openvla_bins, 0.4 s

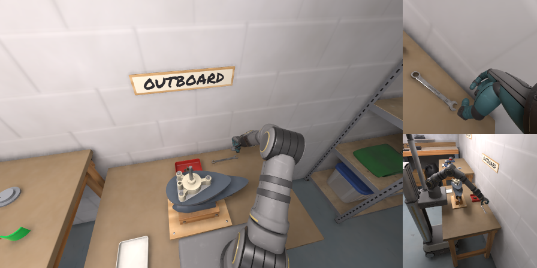R 193 83 926, 0 71 70, -19 -69 70, 15, tips 14 20 90, 14 59 92, 5 36 62. Base. Head -12 44. Camera 817, 0 -72 -69

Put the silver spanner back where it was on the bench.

134 120 119 128 128 128 47 128 128 128 128 128 128 128 128 128 128 128 128 128 128
